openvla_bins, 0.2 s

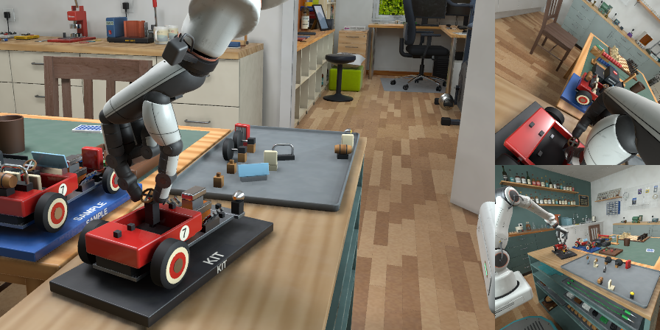R -143 35 782, 5 95 29, -92 -6 38, 8, tips 21 47 176, 22 87 178, 9 64 89, -14 60 80, -31 59 73. Base. Camera 1137, 1 -95 -30

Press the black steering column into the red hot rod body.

128 130 129 128 128 128 0 129 127 128 128 128 128 128 128 128 128 129 128 128 128 128 128 128 128
